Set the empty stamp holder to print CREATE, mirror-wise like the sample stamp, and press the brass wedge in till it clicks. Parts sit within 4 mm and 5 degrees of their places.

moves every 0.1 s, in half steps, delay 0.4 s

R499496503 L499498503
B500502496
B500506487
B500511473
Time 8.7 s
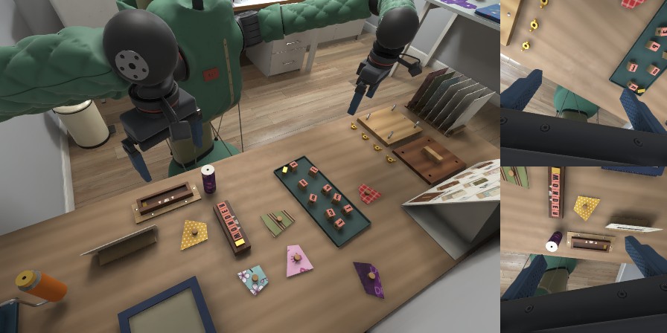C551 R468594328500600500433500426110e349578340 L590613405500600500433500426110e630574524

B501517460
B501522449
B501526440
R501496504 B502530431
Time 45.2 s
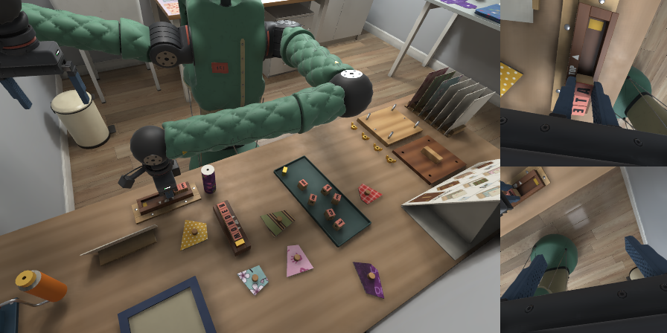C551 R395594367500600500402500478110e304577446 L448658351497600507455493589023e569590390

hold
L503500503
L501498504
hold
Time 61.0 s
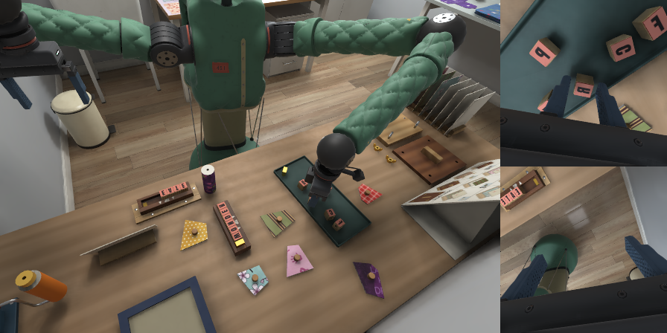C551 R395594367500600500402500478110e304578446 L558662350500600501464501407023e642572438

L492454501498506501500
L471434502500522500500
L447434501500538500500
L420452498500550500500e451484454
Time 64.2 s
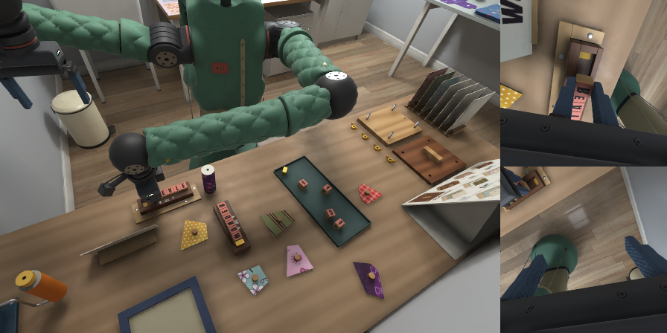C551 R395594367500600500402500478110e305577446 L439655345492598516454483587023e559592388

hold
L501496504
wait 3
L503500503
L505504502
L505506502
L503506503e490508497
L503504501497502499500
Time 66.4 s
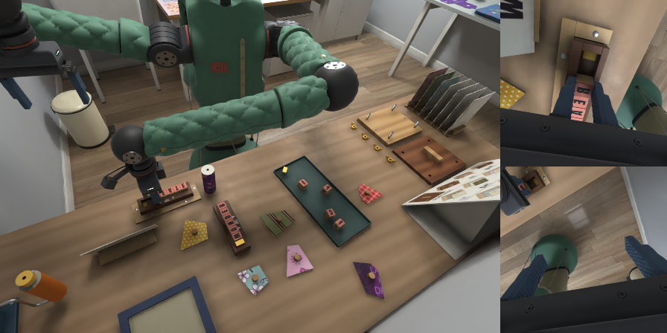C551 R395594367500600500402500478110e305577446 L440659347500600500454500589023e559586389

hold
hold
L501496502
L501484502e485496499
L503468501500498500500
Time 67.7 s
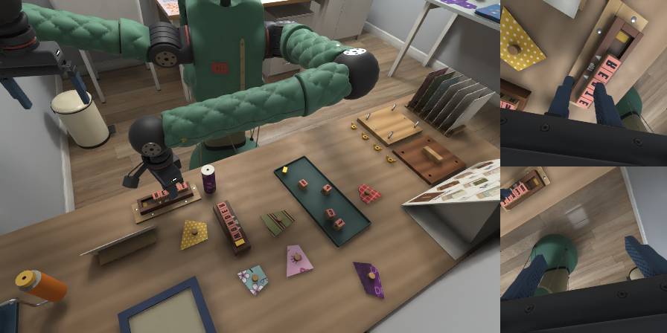C551 R395594367500600500402500478110e305577446 L458651346500600500421500562030e574577394

L609496495502430499500e570490532
L609498495502430499500e568490534
L611498495500430500500e566492535
L607496494500432500500e563494536
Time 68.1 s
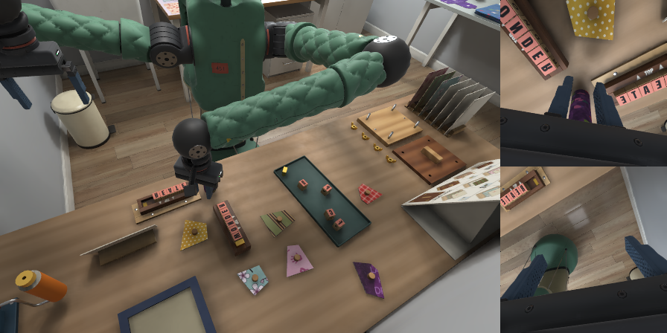C551 R395594367500600500402500478110e304577446 L481651344500600499401500515030e592572401

L611496495500428500500e562494539
L609498495500430500500e557494538
L607496496500432500500e553494538
L611498495500428500500e552496540
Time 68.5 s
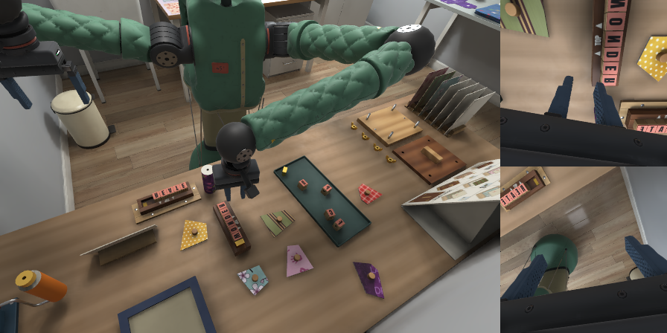C551 R395594367500600500402500478110e304577446 L504651343500600500407500464030e608569411

L611496495499428498500e549498539
L607496496499432498500e544500537
L609496495500430500500e544500539
L607498494500430500500e539502537
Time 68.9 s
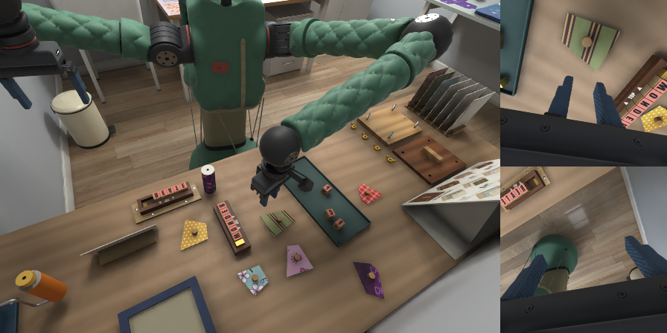C551 R395594367500600500402500478110e304577446 L527651341500600500438500422030e622566422

L609500493500430500500e537502535
L605506495500432500500e533506532
L580512498500446500500e522508519
L555518499499462498500
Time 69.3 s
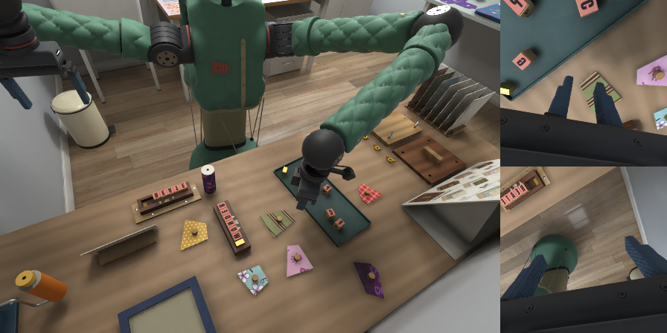C551 R395594367500600500402500478110e304577446 L550651340500600500485500401030e633565432

L528512500499480498500
hold
L501498502500498500500
L501498502
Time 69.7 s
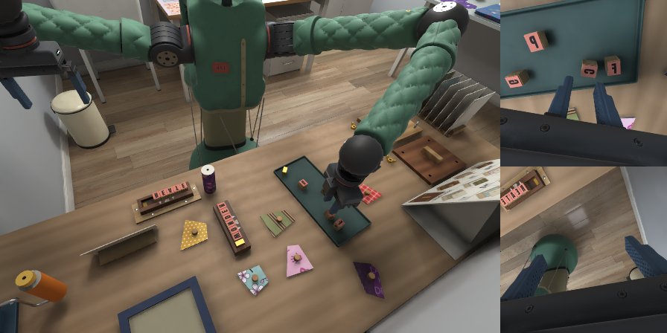C551 R395594367500600500402500478110e304578446 L567653339500600500525500403030e639565439

hold
L501502502
L501506502
L499508503500502500500
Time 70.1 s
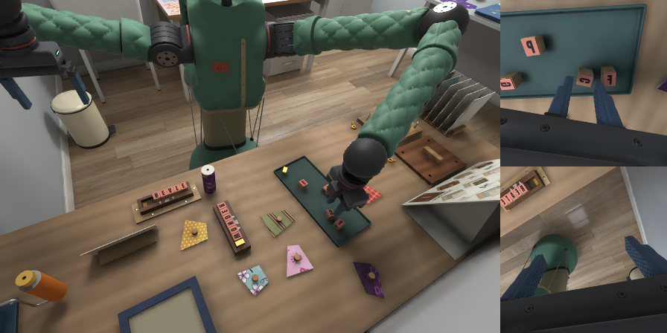C551 R395594367500600500402500478110e304578446 L569654339500600500529500404030e640566439

L499508503
L501510502
L501510502
L501508502
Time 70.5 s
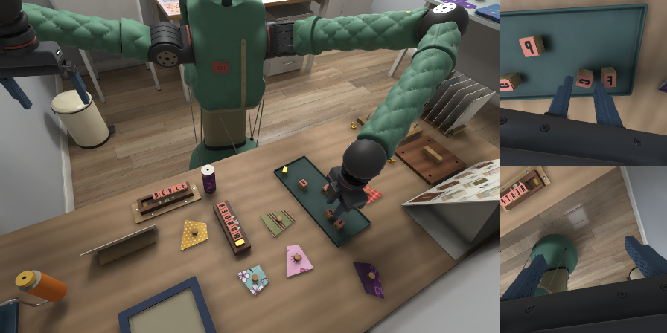C551 R395594367500600500402500478110e304578446 L569656339500600500528500404030e640567439

L501508502
L503508501
L501508504
L501508504
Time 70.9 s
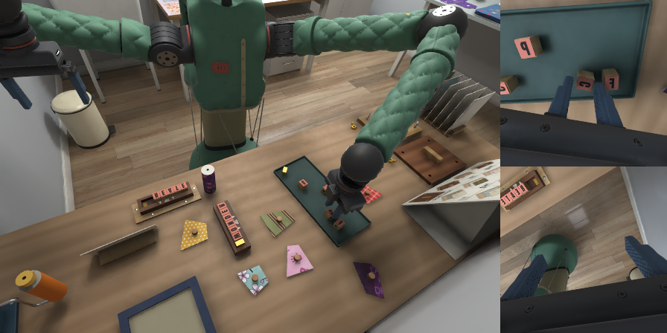C551 R395594367500600500402500478110e304578446 L568658339500600500528500404030e640568438

L501510502
L501508502
L501502502
hold
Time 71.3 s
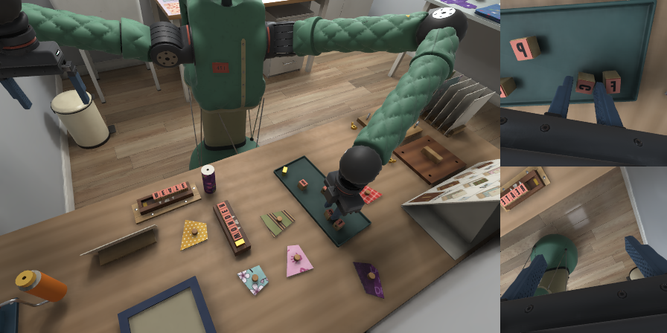C551 R395594367500600500402500478110e304578446 L568661339500600500528500404030e640569437

hold
hold
hold
hold
L500498500
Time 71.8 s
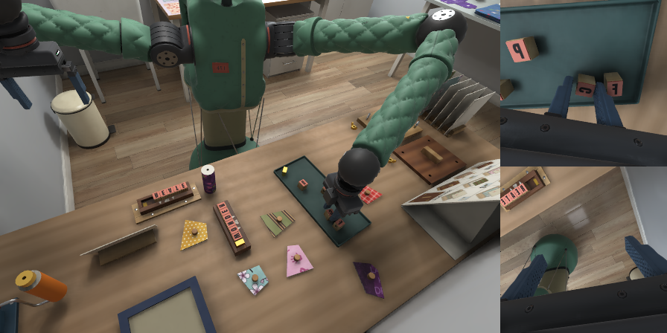C551 R395594367500600500402500478110e304578446 L568662339500600500528500404030e640569437

hold
L501498502
hold
L503498503500500500490
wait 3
L501494502
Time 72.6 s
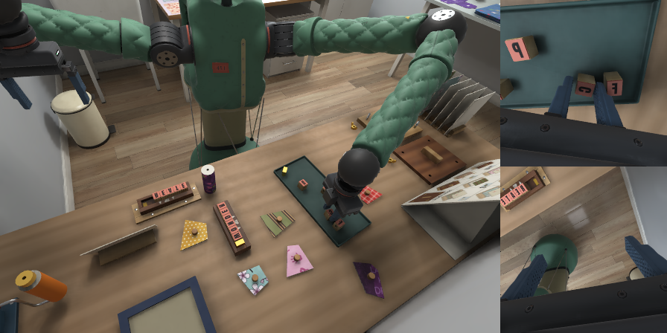C551 R395594367500600500402500478110e304578446 L568662339500600500528500404030e640570437

L501480502500500500495e492494495
L496460501498504501500e490486497
L475438503498520501500e485482493
L451430506500540500500e474482482
L421444506502558499500e461488463
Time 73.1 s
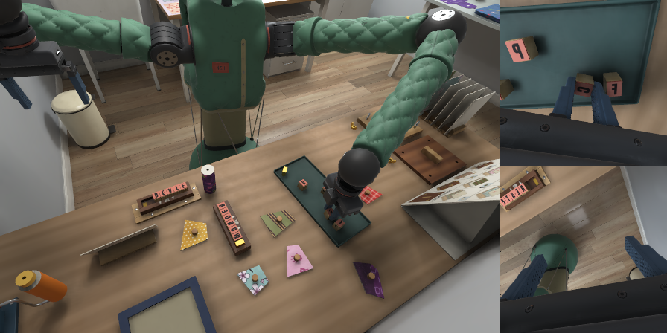C551 R395594367500600500402500478110e304578446 L568661339500600501528500404023e639569437

L401466505500566500500e451498450
L391484505500570500500e447506443
L389494505500570500500e443512440
L389498505501568502500e441516439
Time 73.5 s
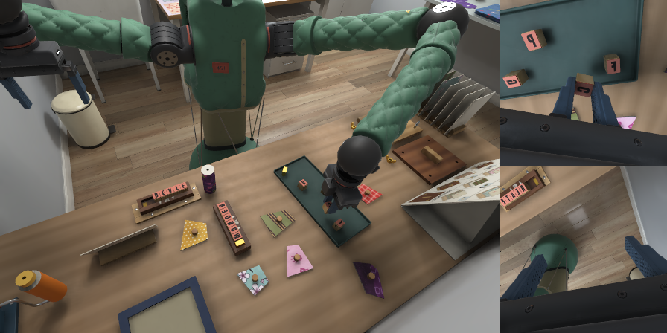C551 R395594367500600500402500478110e304578446 L561649339500600500508500400023e635564436

L389496505501570502500e436516438
L387498506500570500500e432518438
L391496507498568501500e431518442
L391498507499568503500e432524444
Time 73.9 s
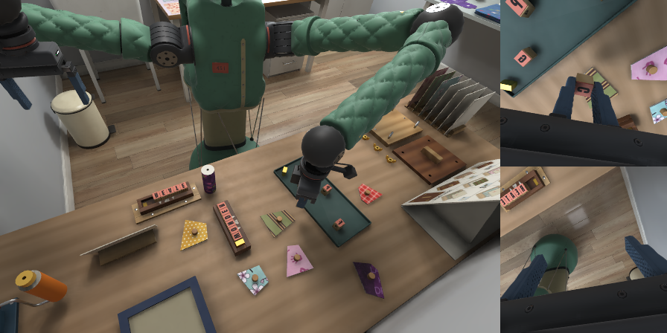C551 R395594367500600500402500478110e304577446 L538647339501600500459500409023e625564425

L389498505498570505500e430528445
L389498505498570507500e431530447
L387498506497570510500e429536448
L389496505497568510500e428538450
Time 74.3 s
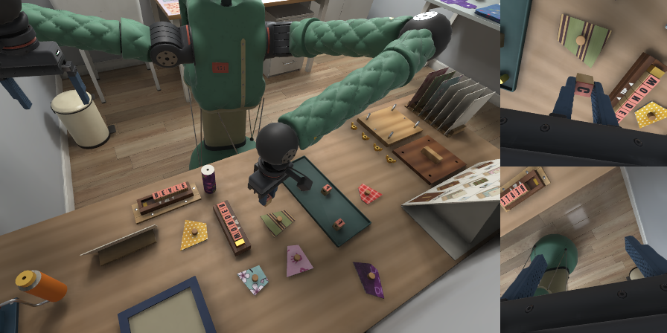C551 R395594367500600500402500478110e304577446 L514647340500600500419500441023e611567414

L386498509499570509500e421542449
L386496509501570508500e417544450
L390498507501568508500e414546453
L390496507504568509500e409546457
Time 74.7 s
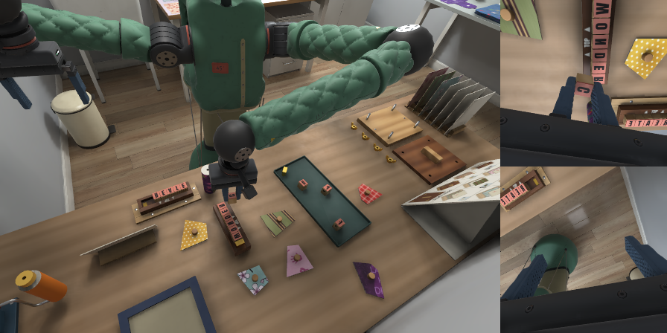C551 R395594367500600500402500478110e304577446 L490647340495600500401495489023e598572404

L388496510504570509500e401550458
L392498508503568507500e394546463
L395502510504568505500e387546467
L407510509504562505500e394544474
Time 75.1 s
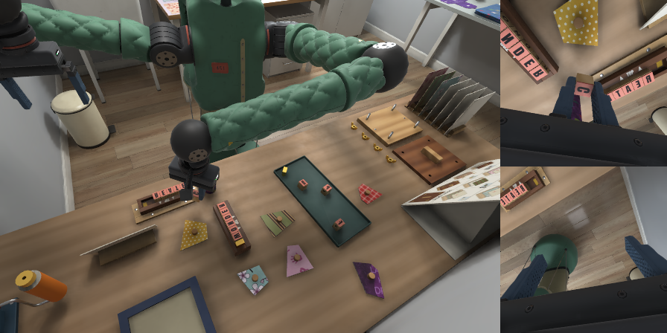C551 R395594367500600500402500478110e304577446 L465647341490599505409489540023e580580395

L426520507501550504500
L461524504501530502500
L489526504
L503520503
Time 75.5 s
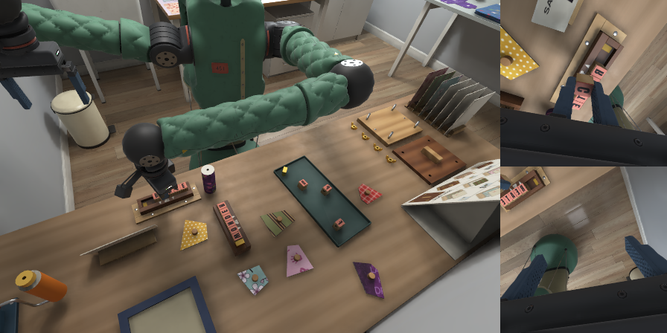C551 R395594367500600500402500478110e305577446 L442647343490599514439483578023e560587389

L503514503
L501506502
hold
hold
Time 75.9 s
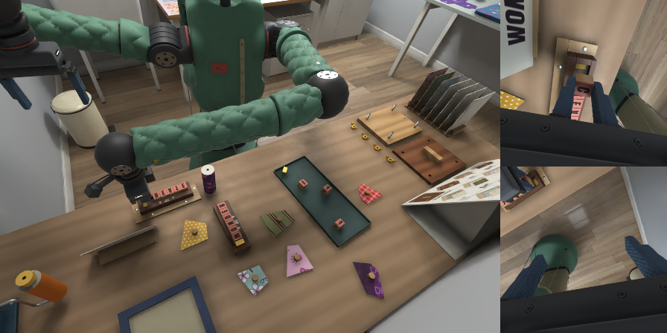C551 R395594367500600500402500478110e305577446 L434653343492598516455482587023e555592387

hold
hold
hold
hold
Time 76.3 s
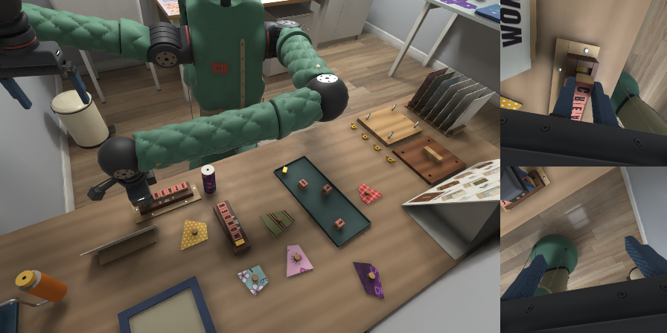C551 R395594367500600500402500478110e305577446 L434655343492598516455482587023e554593387

L501496504
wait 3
L503498503
L505502502498498501500
L505506502
L503506503
L503504503499500498500
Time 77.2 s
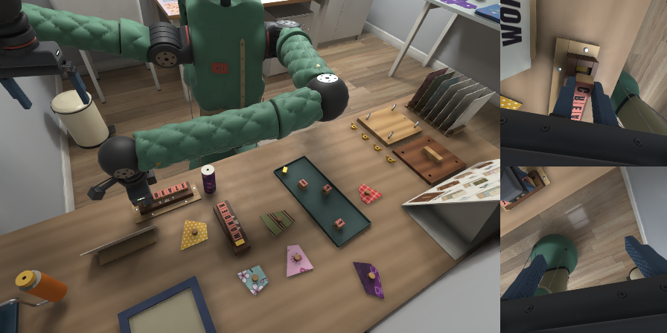C551 R395594367500600500402500478110e305577446 L435655343492598516455482587023e555593387

L503500501497500497500
L503500501492500495500
L501502504485500493500
L502504506482500492500e482478503
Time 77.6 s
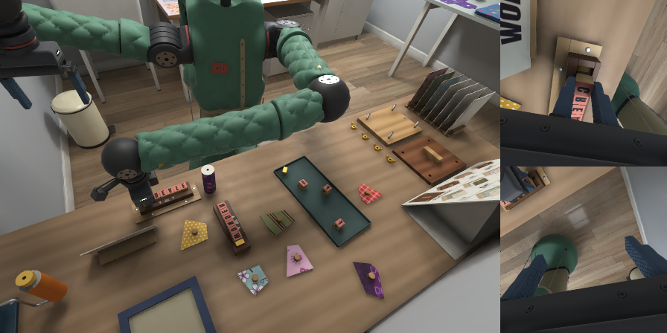C551 R395594367500600500402500478110e305577446 L435657343492599515454483587023e555593387

L502504506482500492500
L504504505486500492500
L507506506
L506504504
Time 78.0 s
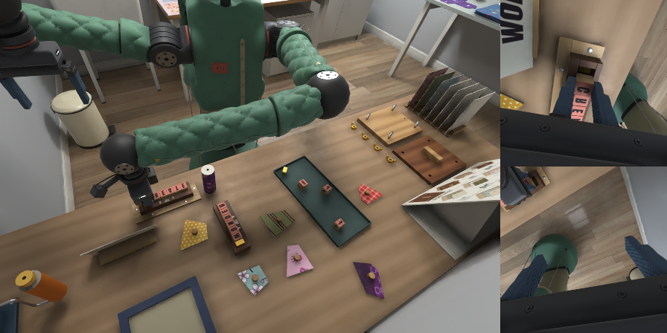C551 R395594367500600500402500478110e305577446 L435658344497600506453493588023e554589388

hold
hold
L501498504498500501513
hold
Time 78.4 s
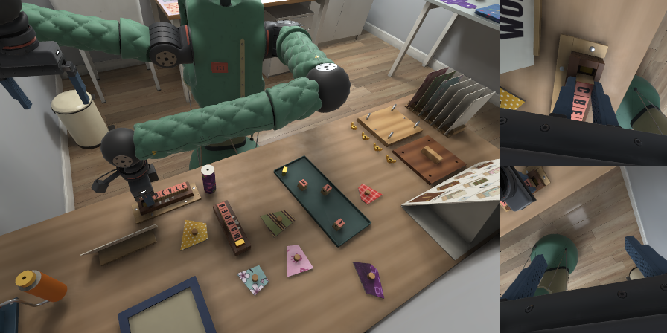C551 R395594367500600500402500478110e305577446 L436659344500600500453500588023e554587388

L501498502500500500500
hold
L501494502
L501480504
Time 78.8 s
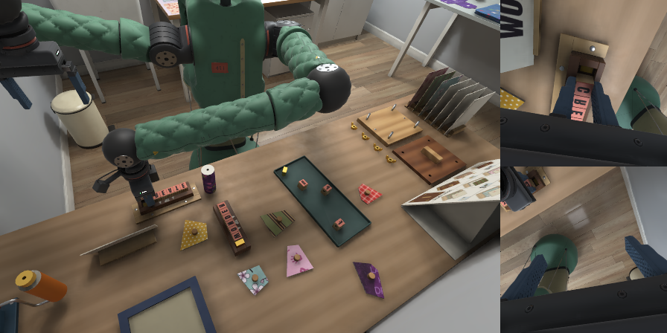C551 R395594367500600500402500478110e305577446 L436659344500600500453500588023e554587388

L506460504500502500500
L522436509500508500500e511476507
L542420516500516500500e532468511
L567422524500520500500e557472515
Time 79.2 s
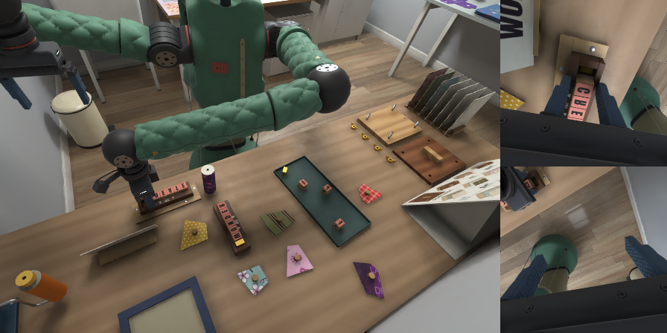C551 R395594367500600500402500478110e305577446 L436658344500600500453500588036e554586388

L586434530500522500500e577480518
L597452532500520500500e587486521
L601464535500520500500e588494523
L603472536502522499500e593502525
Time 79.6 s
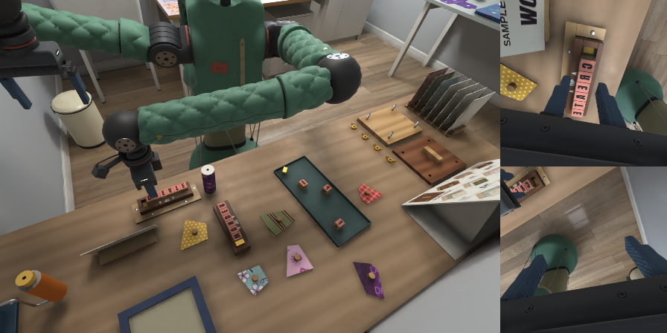C551 R395594367500600500402500478110e305577446 L444644347500600500462500593036e563579391

L606480537502522499500e594506529
L608488536500522500500e596510533
L606494537500520500500e592514536
L606496537502520499500e589518537
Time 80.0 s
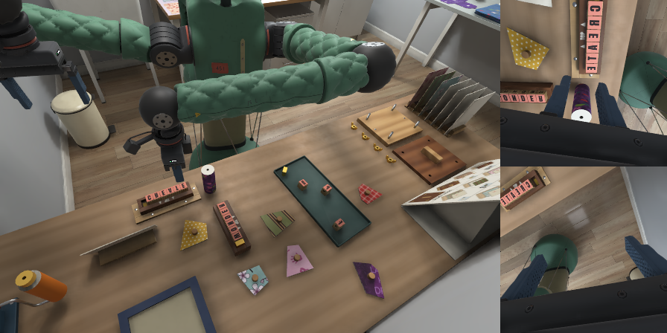C551 R395594367500600500402500478110e305577446 L465636354500600499477500597036e584575397

L608498536502520499500e588520542
L608502536502522499500e588522546
L606508537500522500500e587526551
L603514536499520498500e584528552
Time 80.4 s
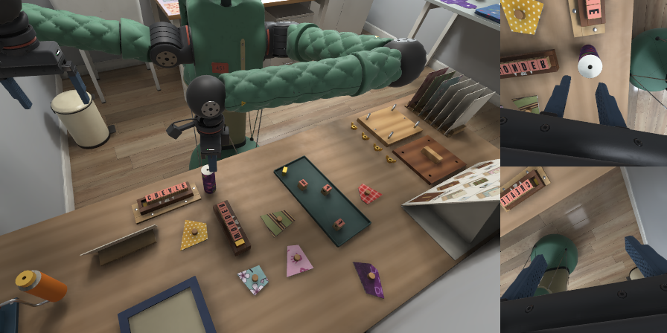C551 R395594367500600500402500478110e304577446 L487635362499600499493500600036e606576407

L603518536499520498500e583530556
L603528534502522499500e579536558
L598538534502522499500
L591554532500520500500
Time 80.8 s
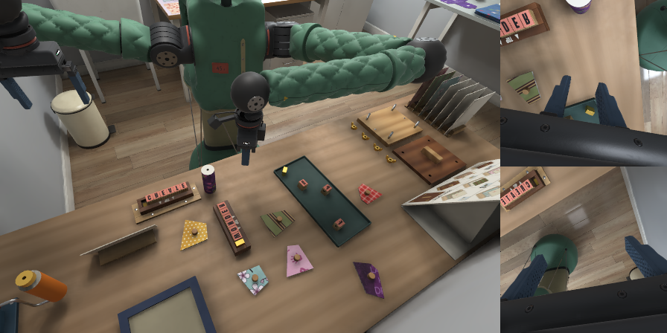C551 R395594367500600500402500478110e304577446 L510637369500600499508501600036e626581419

L576564527500518500500
L552560519500516500500
L525546510500512500500e515524511
L508524504e499508498
